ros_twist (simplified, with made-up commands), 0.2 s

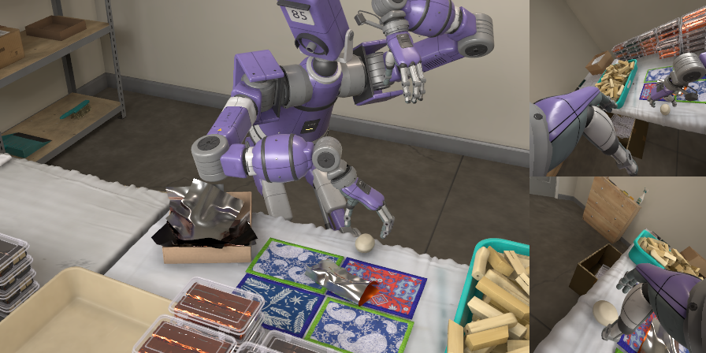R 543 -70 68, 0 0 -100, 62 79 0, 76, tips 14 1 125, 21 93 125, 4 93 125, -13 93 122. L 394 77 350, 0 0 -100, -100 0 0, 96, tips 15 12 123, 21 -106 124, 4 -106 125, -13 -107 122. Camera 1685 -754 1018, -80 29 -52, 35 94 -1

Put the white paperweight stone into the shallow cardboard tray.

right_twist: {linear: {x: -0.005, y: 0.001, z: -0.076}, angular: {x: 0.00, y: 0.00, z: 0.00}}
right_gripper: {position: 0.077}
right_thumb: {thumb_x: 0.000, thumb_y: 0.000, thumb_z: 0.000}
right_index: {index_x: 0.000, index_y: 0.000, index_z: 0.000}
right_middle: {middle_x: 0.000, middle_y: 0.000, middle_z: 0.000}
right_ring: {ring_x: 0.000, ring_y: 0.000, ring_z: 0.000}
left_twist: {linear: {x: 0.000, y: 0.000, z: 0.000}, angular: {x: 0.00, y: 0.00, z: 0.00}}
left_gripper: {position: 0.096}
left_thumb: {thumb_x: 0.000, thumb_y: 0.000, thumb_z: 0.000}
left_index: {index_x: 0.000, index_y: 0.000, index_z: 0.000}
left_middle: {middle_x: 0.000, middle_y: 0.000, middle_z: 0.000}
left_ring: {ring_x: 0.000, ring_y: 0.000, ring_z: 0.000}
